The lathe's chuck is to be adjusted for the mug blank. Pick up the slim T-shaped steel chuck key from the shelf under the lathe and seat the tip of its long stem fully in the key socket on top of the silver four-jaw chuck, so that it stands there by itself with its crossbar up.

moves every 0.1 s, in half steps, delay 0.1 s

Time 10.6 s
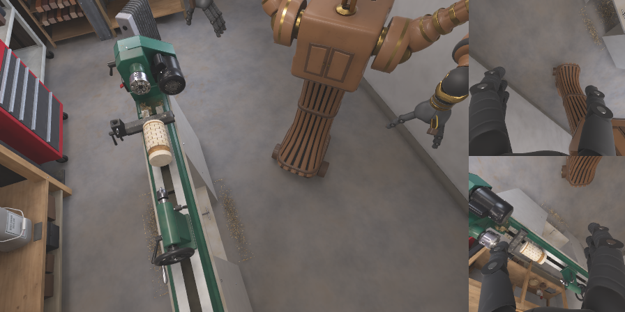C560 R462657488500600500589500455126t500425645i523574647m500574647r477574647e496620565 L643693378500600500411500545126t500576645i523426647m500426647r477426647e693608442

hold
Ri500503499r500503499
Ri500511495r500511495
Ri500517491r500517491
Ri500521487r500521487
Ri500516489r500516489
Ri500511492r500511492
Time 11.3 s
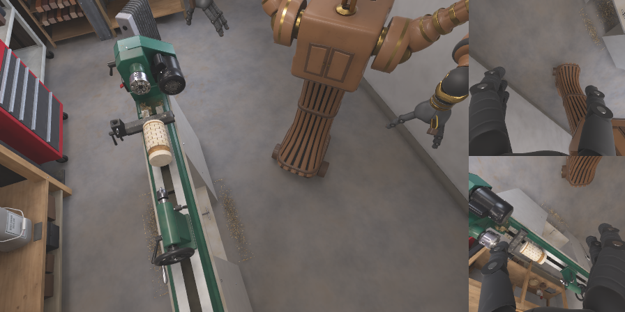C560 R462657488500600500589500455126t500425645i523590639m500574647r477590639e496620565 L643693378500600500411500545126t500576645i523426647m500426647r477426647e693608442

Ri500507495r500507495
Ri500505496r500505496
Rt500501500m500499500
R495504490496500499500t500509500m500491500
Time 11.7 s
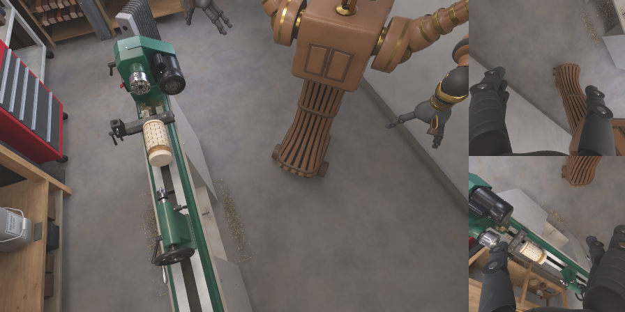C560 R462657488500600500589500455126t500424645i523602629m500574647r477602629e496620565 L643693378500600500411500545126t500576645i523426647m500426647r477426647e693608442

R490512475490498498500t500512500m500488500
R482522452484496496500t500511500m500489500
R474530434478494496500t500509499m500490499
R467534423472494494500t500507499m500489499
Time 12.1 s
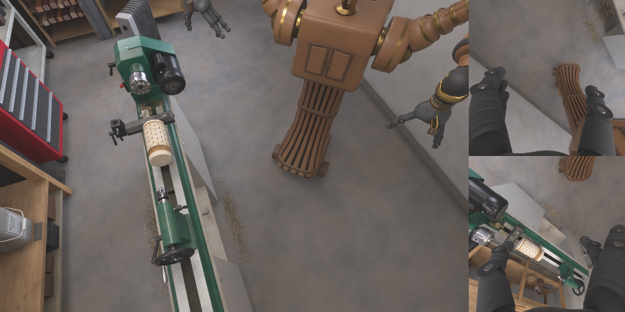C560 R461660483502600493590495457109t500435645i523600632m500562647r477600632e494620563 L643693378500600500411500545126t500576645i523426647m500426647r477426647e693608442

R468536421471496493500t500506500m500489500
R469538424470496495500t500507500m500488499
R469540424470496495500t500507500m500487494
R469540424467496496500t500508500m500488490
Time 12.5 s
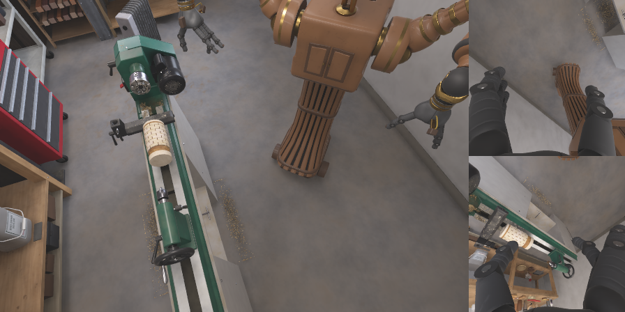C560 R454668465508596473591482463089t500442645i523600632m500549646r477600632e488623557 L643694377500600500411500545126t500576645i523426647m500426647r477426647e693608442

R469542426467498496500t500509500m500487486
R470544426465498495500t500509498m500489490
R472546429465498495500t500509495m500490494
R475548432467500498500t500510491m500498498
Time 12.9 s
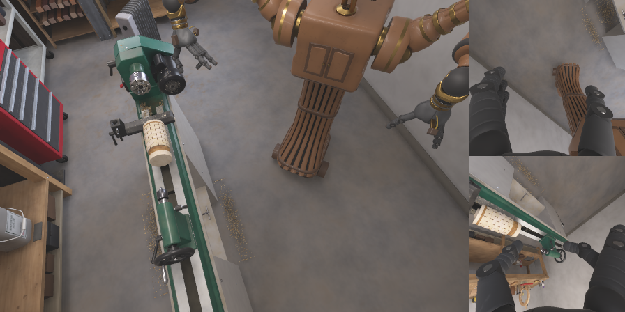C560 R448678448513587452591470470062t500451645i523600632m500531633r477600632e481628552 L643694378500600500411500545126t500576645i523426647m500426647r477426647e693608442

R479550436467500498500t500510488m500495499
R484552442465502497500t500512488
R486552447464504499500t500510492m500497500
R489552455466506500500t500508496
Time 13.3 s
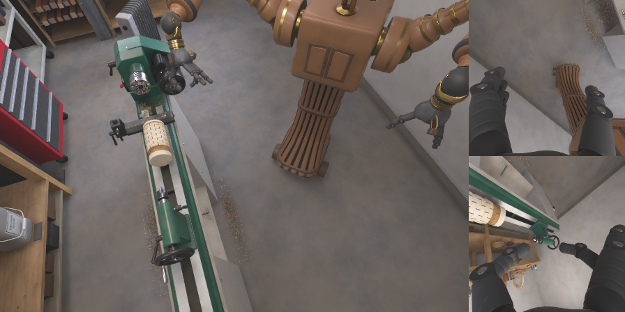C560 R443689433515572432590461479042t500465633i523600632m500525631r477600632e474636548 L643694377500600500411500545126t500576645i523426647m500426647r477426647e693608442

R492552460466508500500t500503501m500499500
R493550467467510502500t500498503i500501499m500492497r500501499
R495548474469512503500t500502500i500504496m500499500r500504496
R496548483470514501500t500503499i500504496m500502501r500504496
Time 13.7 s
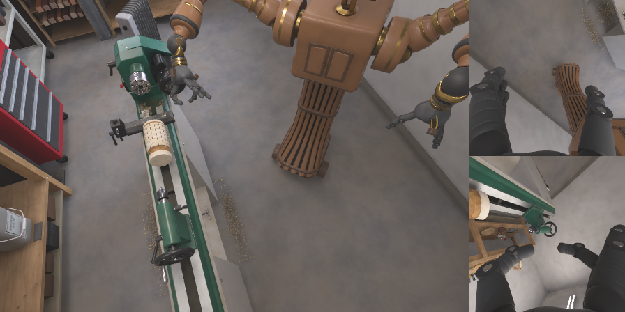C560 R441700424511553416589457484034t500471630i523600632m500522630r477600632e468648549 L643694378500600500411500545126t500576645i523426647m500426647r477426647e693608442

R497546490471518502500i500504496m500504501r500504496
R498542495476520501500i500503498r500503498
R500538500478520502500
R503534503482522502500i500503497r500503497
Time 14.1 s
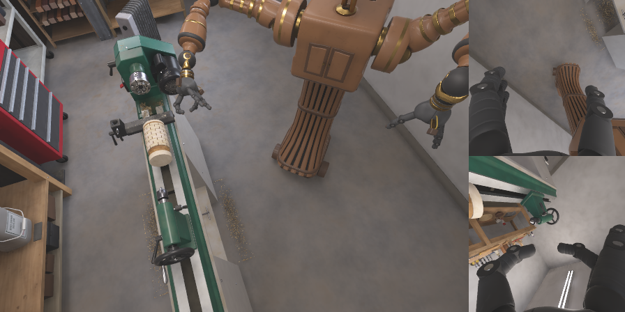C560 R440709421499534406587454482033t500474629i523600632m500524630r477600632e464664554 L643694378500600500411500545126t500576645i523426647m500426647r477426647e693608442

R505530504485522501500
R509528505487520501500i500501499r500501499e505588519
R509524504489520500500e512600524
R510522502492520499500e518614515
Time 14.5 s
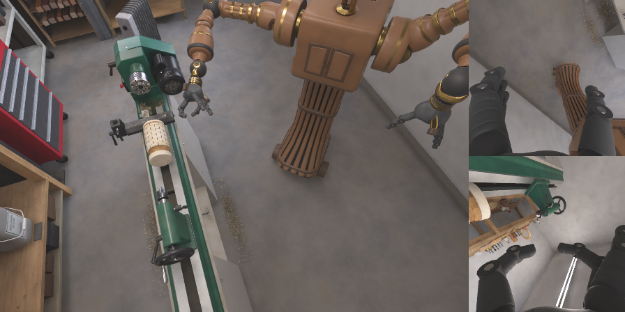C560 R440716422483523404584452474033t500474629i523603629m500524630r477603629e464684560 L643694378500600500411500545126t500576645i523426647m500426647r477426647e693608442

R513520499494518500500
R513516494496518500500
R514514491496518499500
R517514485499516497500
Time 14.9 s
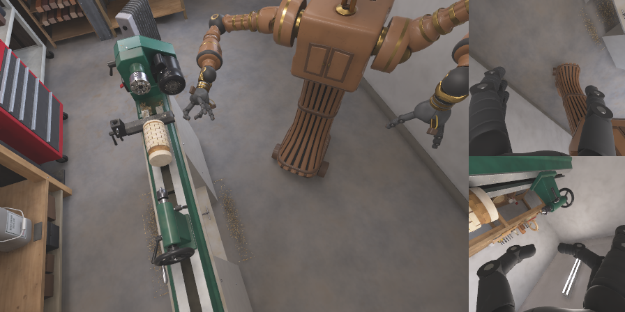C560 R442721422469518407579450464032t500474629i523603629m500524630r477603629e469709561 L643693378500600500411500545126t500576645i523426647m500426647r477426647e693608442

R515510478503514497500
R513508473505514498500
R511508466508514497500
R509506459510512495500
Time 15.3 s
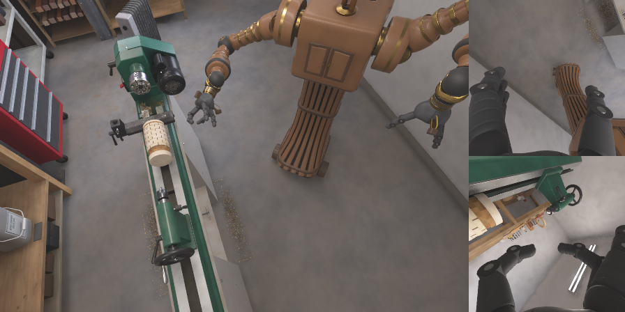C560 R445724416458521412572449454032t500474629i523603629m500524630r477603629e481740546 L643693378500600500411500545126t500576645i523426647m500426647r477426647e693608442

R510504452513510494500
R511504444514508491500
R516502436517506489500
R519498428521506489500
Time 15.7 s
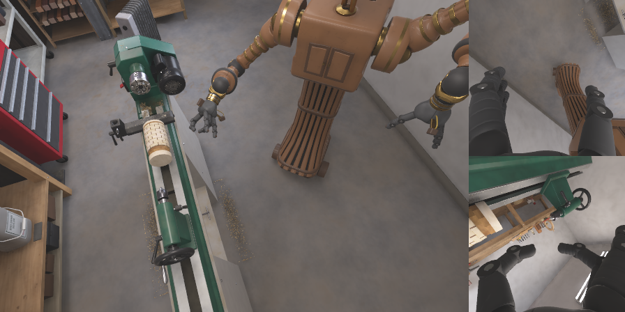C560 R447725407454531417567450445032t500474629i523603629m500524630r477603629e490752527 L643694378500600500411500545126t500576645i523426647m500426647r477426647e693608442

R524494421526504489500
R526492426523502490500
R523492440520502493500
R514494463515500495500
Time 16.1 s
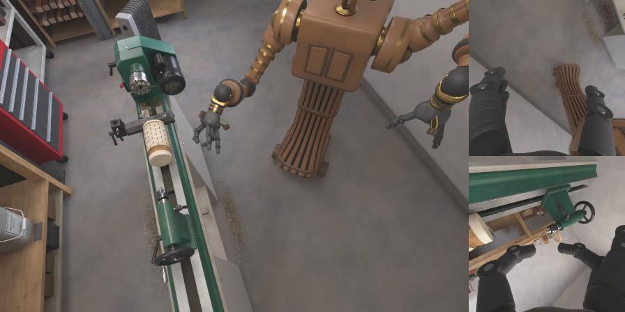C560 R453725390455548425562456435033t500474629i523603629m500524630r477603629e503753494 L643694377500600500411500545126t500576645i523426647m500426647r477426647e693608442

hold
R499498502
hold
hold
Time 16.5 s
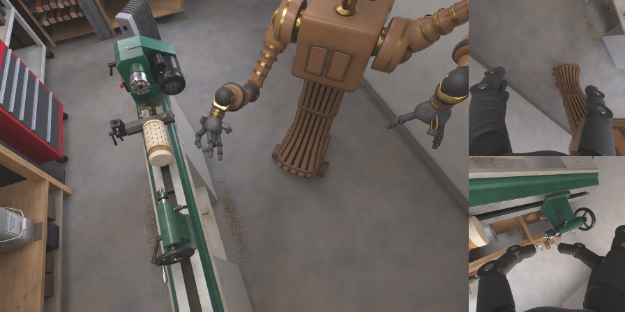C560 R454724385456554428561459432033t500474629i523603629m500524630r477603629e506751485 L643694378500600500411500545126t500576645i523426647m500426647r477426647e693608442

R501502498
R501506498e501506498 L501506498e500506500
R500512500e501514498 L500512500e500514500
R499518502e501520498 L499518502e500520500
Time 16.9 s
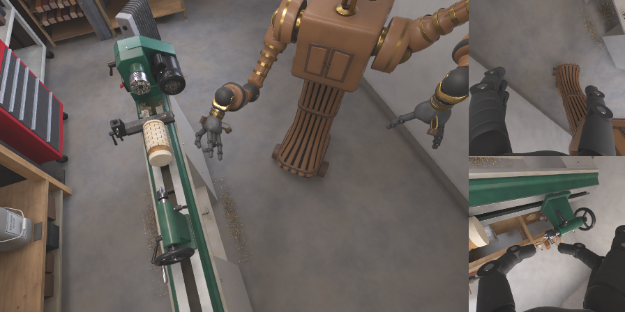C560 R454725385456554428561459432033t500474629i523603629m500524630r477603629e506751485 L643694377500600500411500545126t500576645i523426647m500426647r477426647e693609442

R499524502e501526498 L499524502e500526500
R502530501e501532498 L499532502e500532500
R502536501e501538498 L502538501e500538500
R500542500e502542501 L502542501e501542498
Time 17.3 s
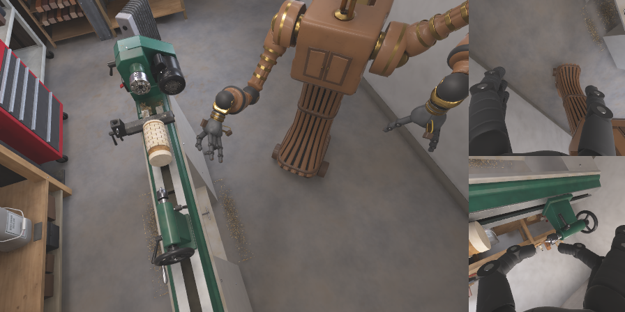C560 R454731385456554428561459432033t500474629i523603629m500524630r477603629e506757485 L643700378500600500411500545126t500576645i523426647m500426647r477426647e693614442

R500548500e501544503 L500546500e501544496
R499550502e503544503 L500550500e502544494
R499544502e502542501 L500544500e501542498
R500540500e501540498 L500540500e500540500
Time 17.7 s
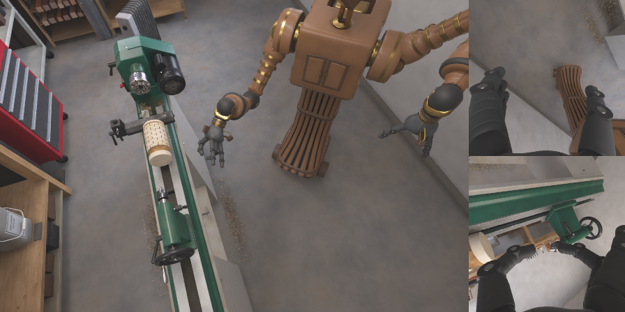C560 R454741385456554428561459432033t500474629i523603629m500524630r477603629e507767486 L643710378500600500411500545126t500576645i523426647m500426647r477426647e693624441

R500538500e501540498 L501538503e500540500
R500538500e501540498 L501540503e500540500
R500538500e501540498 L500540500e500540500
R500540500e501540498 L500540500e500540500
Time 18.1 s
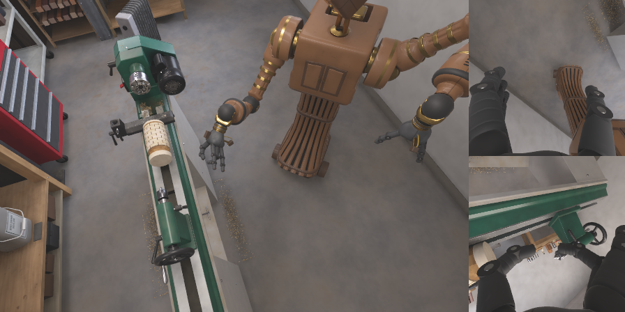C560 R454750385456554428561459432033t500474629i523603629m500524630r477603629e507776486 L643719378500600500411500545126t500576645i523426647m500426647r477426647e693633441

R500538500e501540498 L500538500e500540500
R501540503e500540500 L500540500e500540500
R501538503e500540500 L500538500e500540500
R500538500e501540498 L501538503e499540502
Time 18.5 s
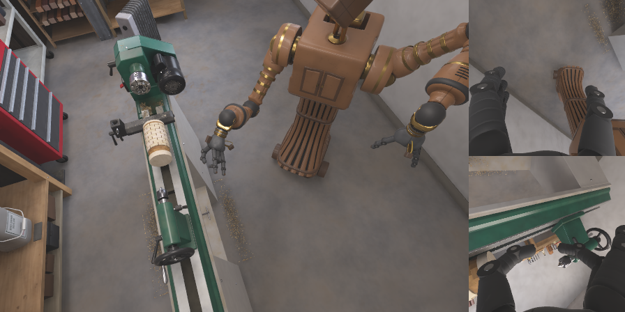C560 R454759385456554428561459432033t500474629i523603629m500524630r477603629e507785486 L643729377500600500411500545126t500576645i523426647m500426647r477426647e693642441

R500540500e501540498 L501540503e500542500
R500540500e501540498 L500540500e500540500
R500538500e501540498 L500538500e500540500
R500540500e500540500 L500542500e500540500
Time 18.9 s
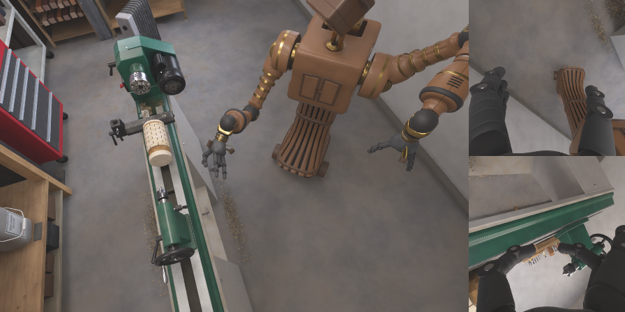C560 R454769385456554428561459432033t500474629i523603629m500524630r477603629e507794486 L643738378500600500411500545126t500576645i523426647m500426647r477426647e693651441

R499542502e500540500 L500542500e500540500
R499540502e500540500 L500538500e500540500
R500538500e501540498 L499536502e499540502
R502540501e501542498 L499540502e500542500
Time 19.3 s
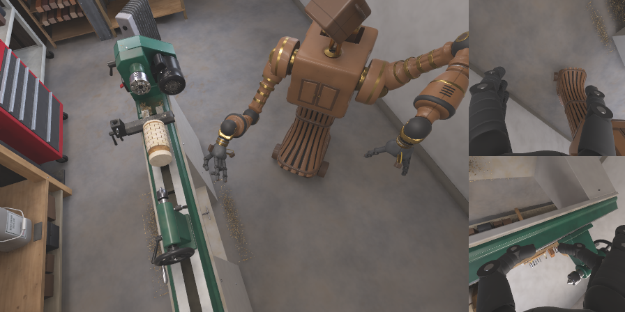C560 R454778385456554428561459432033t500474629i523603629m500524630r477603629e507803486 L643747377500600500411500545126t500576645i523426647m500426647r477426647e693660441

R502540501e501542498 L502542501e500542500
R500542500e500542500 L502542501e501542498
R500540500e501540498 L500540500e500540500
R499540502e500540500 L500540500e500540500
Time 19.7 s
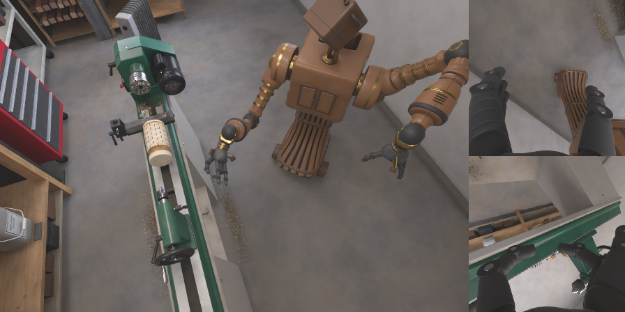C560 R454787385456554428561459432033t500474629i523603629m500524630r477603629e507812486 L643756378500600500411500545126t500576645i523426647m500426647r477426647e693669441

R499538502e501540498 L500538500e500540500
R500538500e501540498 L500540500e500540500
R500540500e501540498 L500540500e500540500
R500540500e501540498 L499540502e500540500
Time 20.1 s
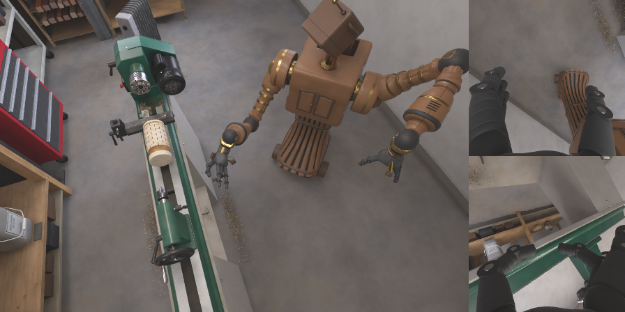C560 R454797385456554428561459432033t500474629i523603629m500524630r477603629e507823486 L643766377500600500411500545126t500576645i523426647m500426647r477426647e693681441

R500540500e501540498 L499538502e500540500
R500538500e501540498 L502538501e500540500
R501538503e501540498 L502538501e500540500
R501538503e501540498 L500540500e500540500
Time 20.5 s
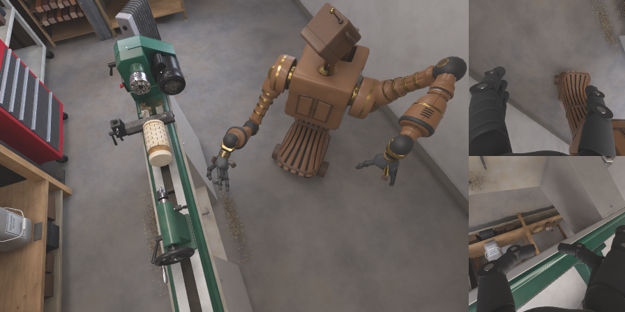C560 R454805385456554428561459432033t500474629i523603629m500524630r477603629e507830486 L643774378500600500411500545126t500576645i523426647m500426647r477426647e693687441

R500540500e501540498 L500540500e500540500
R500540500e501540498 L500540500e500540500
R500540500e501540498 L500540500e500540500
R500538500e501540498 L500538500e500540500
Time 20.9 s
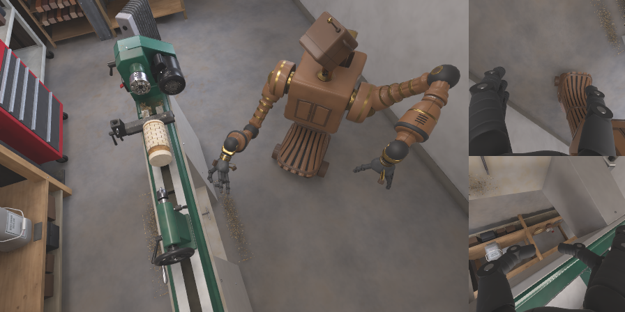C560 R454814385456554428561459432033t500474629i523603629m500524630r477603629e507839486 L643783378500600500411500545126t500576645i523426647m500426647r477426647e693696441

R500536500e499538497 L499536502e499540502
R500530500e498536495 L499530502e498538506
R499524502e498530495 L502524501e498532506
R499516502e499520497 L500516500e499522502
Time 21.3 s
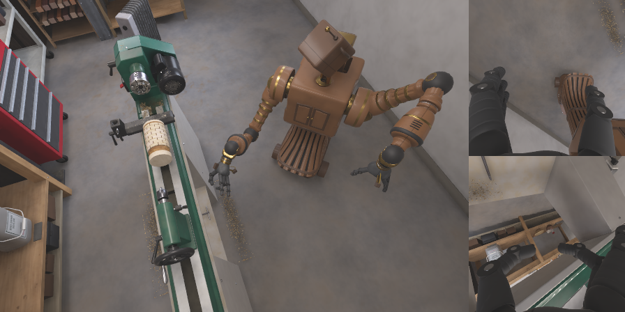C560 R454822385456554428561459432033t500474629i523603629m500524630r477603629e506847485 L643791378500600500411500545126t500576645i523426647m500426647r477426647e693705442

R502510501e501510498 L500510500e500510500
R502506501
hold
hold
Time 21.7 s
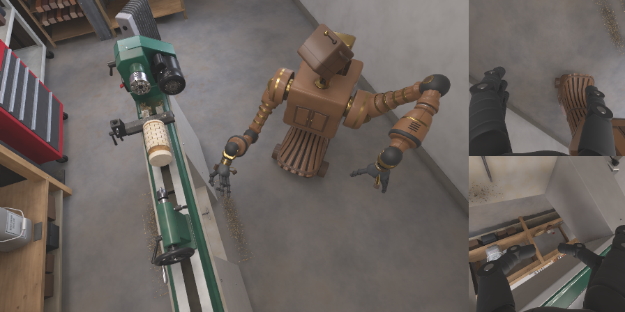C560 R455824385456554428561459432033t500474629i523603629m500524630r477603629e506850485 L643793378500600500411500545126t500576645i523426647m500426647r477426647e693708442

hold
R500502500 L500502500
R500508500e501508498 L500508500e500508500
R500516500e501516498 L500516500e500518500
R500524500e501526498 L500524500e500526500
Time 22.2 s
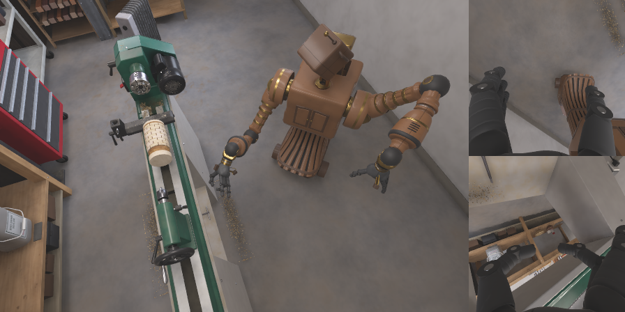C560 R455826385456554428561459432033t500474629i523603629m500524630r477603629e506852485 L643795378500600500411500545126t500576645i523426647m500426647r477426647e693710442

R500530500e501532498 L500532500e500534500
R499540502e500540500 L499540502e500540500
R500548500e501544503 L499548502e503544499
R500550500e503546503 L500550500e504546495
